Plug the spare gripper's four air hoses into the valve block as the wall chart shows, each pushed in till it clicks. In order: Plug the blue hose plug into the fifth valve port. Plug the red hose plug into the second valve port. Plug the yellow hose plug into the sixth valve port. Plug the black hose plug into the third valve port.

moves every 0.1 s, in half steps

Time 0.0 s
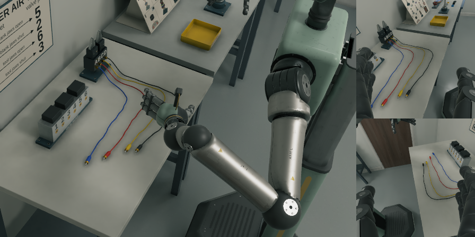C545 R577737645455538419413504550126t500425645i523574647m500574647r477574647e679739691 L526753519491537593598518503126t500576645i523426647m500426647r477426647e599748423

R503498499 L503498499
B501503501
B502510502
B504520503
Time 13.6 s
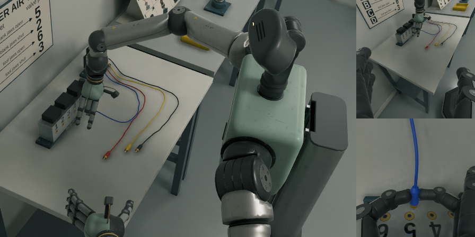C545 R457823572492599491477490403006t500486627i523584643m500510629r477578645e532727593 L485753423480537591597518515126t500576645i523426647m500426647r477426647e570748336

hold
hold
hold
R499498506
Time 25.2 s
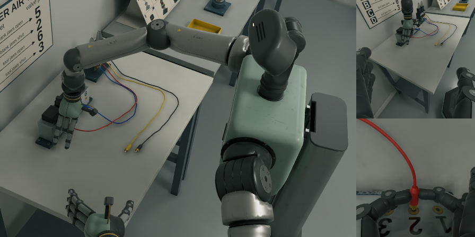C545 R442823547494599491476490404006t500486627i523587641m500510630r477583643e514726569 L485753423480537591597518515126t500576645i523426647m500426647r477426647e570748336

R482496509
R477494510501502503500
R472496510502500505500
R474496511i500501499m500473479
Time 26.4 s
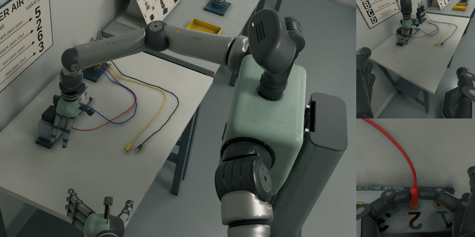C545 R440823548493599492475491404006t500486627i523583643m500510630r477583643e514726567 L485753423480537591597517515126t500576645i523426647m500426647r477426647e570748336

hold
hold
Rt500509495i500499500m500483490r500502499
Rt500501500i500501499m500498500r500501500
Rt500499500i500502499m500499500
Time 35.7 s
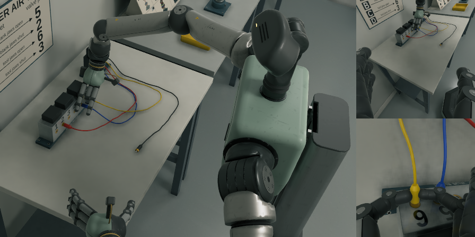C545 R455823586487596474478472407006t500486627i523587641m500510630r477585642e532726594 L486753423480536591597518515126t500576645i523426647m500426647r477426647e570748336

R490496502
R499496497500500500500
R505498496
R505498494498502499500
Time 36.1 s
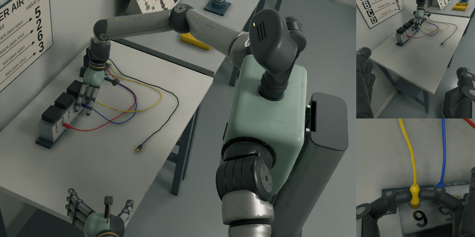C545 R455823585487596474477472407006t500486627i523587641m500510630r477585642e533726595 L485753423480537591597517515126t500576645i523426647m500426647r477426647e570748336

R505498494
R505498496500500500500
hold
hold
hold
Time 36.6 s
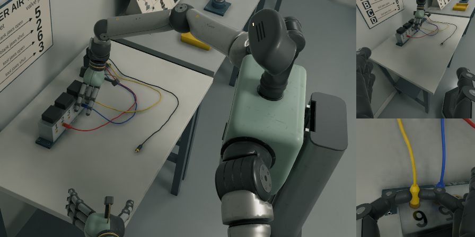C545 R455823585487596474476472407006t500486627i523587641m500510630r477585642e534726596 L485753423480537591597518515126t500576645i523426647m500426647r477426647e570748336

Rt500509495m500485491
Rt500500499m500499500
Rt500499500m500500501
Rm500501500
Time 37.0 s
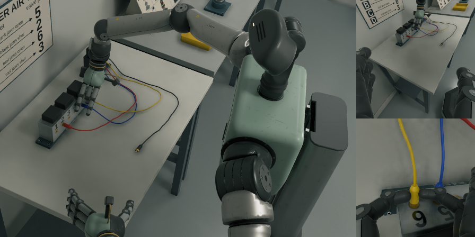C545 R455823585487596474476472407009t500484628i523587641m500511631r477585642e534726596 L485753423480537591597518515126t500576645i523426647m500426647r477426647e570748336

Rt500500499
Rt500499499m500501499
Rt500495500i500501499m500505499r500501499
Rt500492500i500508494m500509499r500509494
Rt500492501r500510493
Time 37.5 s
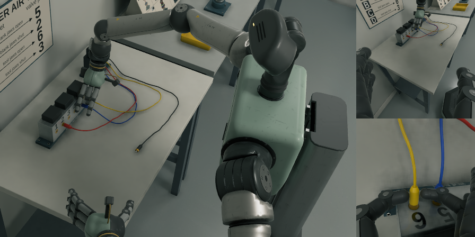C545 R456823585487596474476472407017t500481628i523588640m500516630r477586641e534726596 L485753423480537591597518515126t500576645i523426647m500426647r477426647e570748336

Rt500497501i500510492m500505500r500511492
Rt500500501i500510492m500501501r500510492
Rm500500501r500508493
R508488497r500506495
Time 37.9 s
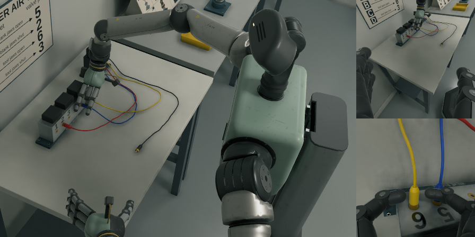C545 R456823585487596474476472407025t500478628i523600631m500520630r477599632e534726596 L485753423480537591597518515126t500576645i523426647m500426647r477426647e570748336

R516466491500498500500i500503498
R531456480505486507500
R548460464512468520500
R563468454516456529500
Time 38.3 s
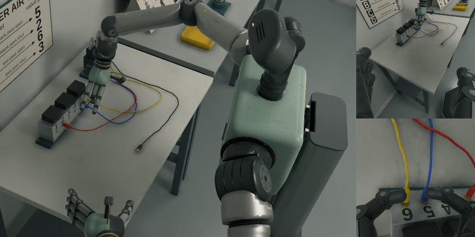C545 R462816580484596477490475404024t500478629i523603629m500520631r477602629e544722604 L485753423480537591597518515126t500576645i523426647m500426647r477426647e570748336

R570474444521446534500
R575482435526440532500
R578490430526436523500
R580496425527430512500
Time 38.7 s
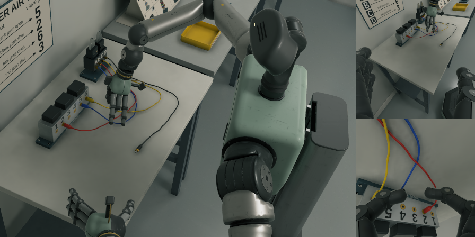C545 R477811567470594485536496407024t500478629i523603629m500520631r477602629e560720613 L485753423480537591597518515126t500576645i523426647m500426647r477426647e570748336

R582504426526428502500e493492496
R581508427523428494500e473490488
R575514431519430485500e450490478
R567522438516432474500
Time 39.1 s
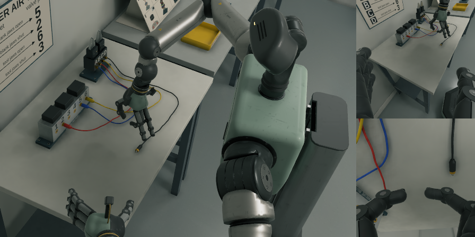C545 R494814551481597489579509440024t500478629i523603629m500520631r477602629e555718610 L485753423480537591597518515126t500576645i523426647m500426647r477426647e570748336

R558528445511436467500
R545530458508446468500
R531534471506458476500
R520532483503472486500
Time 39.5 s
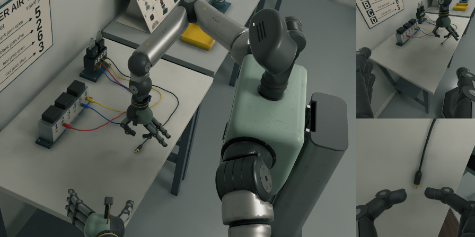C545 R505821541506600493597492478024t500478629i523603629m500520631r477602629e539719601 L485753423480537591597517515126t500576645i523426647m500426647r477426647e570748336

R513520493501486494500
R504504500
hold
hold
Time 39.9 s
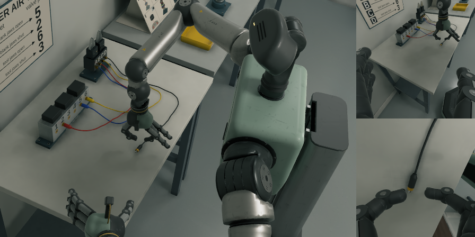C545 R506823541510599494598490484024t500478629i523603629m500520631r477602629e537721599 L485753423480537591597518515126t500576645i523426647m500426647r477426647e570748336

hold
R502518501500502500500
R503536499
R503544499500502500500
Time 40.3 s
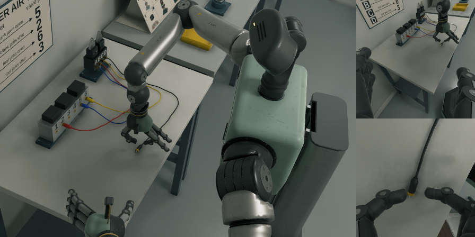C545 R506828540510599494598489483024t500478629i523603629m500520631r477602629e537723598 L485753423480537591597518515126t500576645i523426647m500426647r477426647e570748336

R502542501
R504536502e497514496
R502524501e497510496
Re497506496
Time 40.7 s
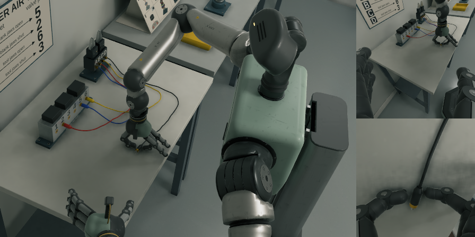C545 R505834540509599494598490483022t500480626i523603629m500520631r477602629e536726597 L485753423480537591597518515126t500576645i523426647m500426647r477426647e570748336

R506508501t500499503m500498500
Rt500502503m500495500
hold
Rm500495500
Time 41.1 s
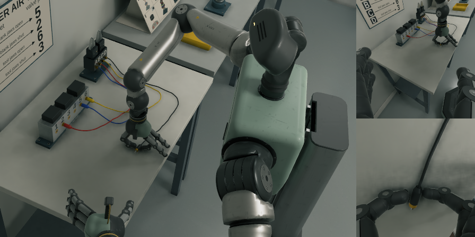C545 R505834540508599494598491483016t500482626i523603629m500516631r477602629e536726597 L485753423480536591597518515126t500576645i523426647m500426647r477426647e570748336

Rt500501503m500495500
Rt500501503m500495500
Rt500502502m500495500
Rt500500501i500499501m500495497
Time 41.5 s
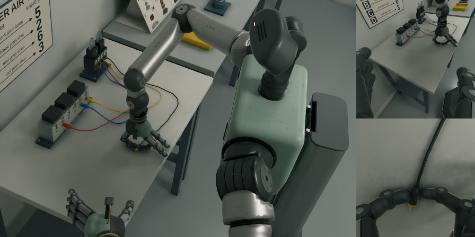C545 R505834540508599494598491483011t500483627i523603629m500513631r477602629e536726597 L485753423480536591597518515126t500576645i523426647m500426647r477426647e570748336

Rt500507497i500497503m500484490r500495504
Rt500514492i500494505m500476481r500494505
Rt500515491i500493506m500475480r500494505
Rt500517492i500493505m500475482r500494505
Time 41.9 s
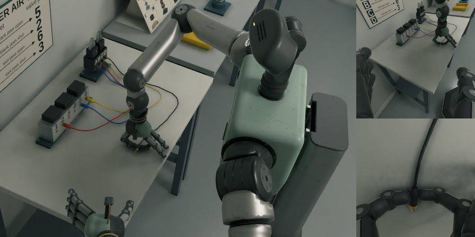C545 R505835540509599494598490483007t500485625i523597634m500510628r477597634e536727597 L485753423480537591597518515126t500576645i523426647m500426647r477426647e570748336

Ri500494505r500494505
Ri500493505m500475483r500493505
Rt500515492i500493504r500493504
R506502501r500494504
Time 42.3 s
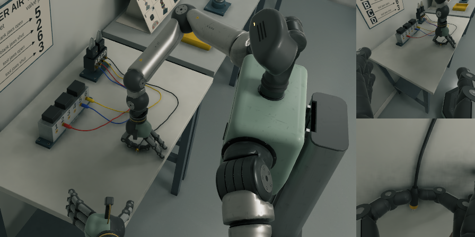C545 R506834540509599494598490483007t500486626i523591638m500510629r477589639e536727597 L485753423480536591597518515126t500576645i523426647m500426647r477426647e570748336

R504480502498502499500i500494504r500494504
R498452504499506502500i500493504m500474481r500493504
R478434507496524512500t500516491i500493504r500496502
R459428510492546523500
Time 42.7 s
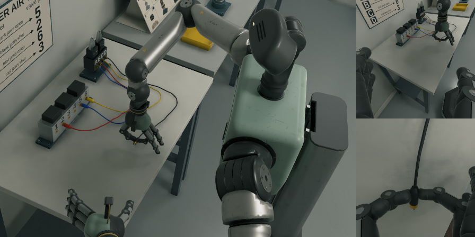C545 R502824541502600491595495470007t500485626i523583643m500510629r477583643e539723600 L485753423480536591597517515126t500576645i523426647m500426647r477426647e570748336

R447444515489562530500i500496502r500498501
R437462517484570530500t500516490i500496502r500497501e550496533
R432478518480572521500e534504520
R422484520474574511500e521510511
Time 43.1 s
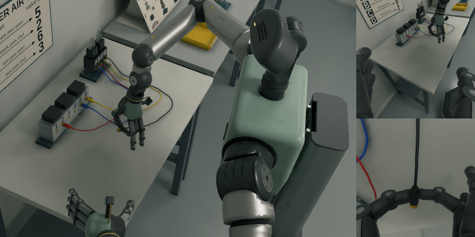C545 R487816545477596484566503425006t500486627i523579645m500510629r477580644e549721607 L485753423480537591597518515126t500576645i523426647m500426647r477426647e570748336

R416492521471574503500r500497501e507512504
R416498521471572496500
R415504523473570483500
R417510524475568471500
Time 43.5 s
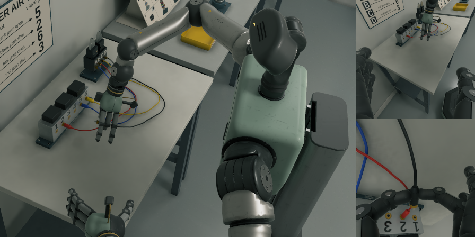C545 R468816550475594478517481403006t500486627i523579645m500510629r477578645e546724605 L485753423480537591597518515126t500576645i523426647m500426647r477426647e570748336

R414518525479564466500
R414524525484558467500e410508426
R431526520492538477500e428504430
R450522519497516492500
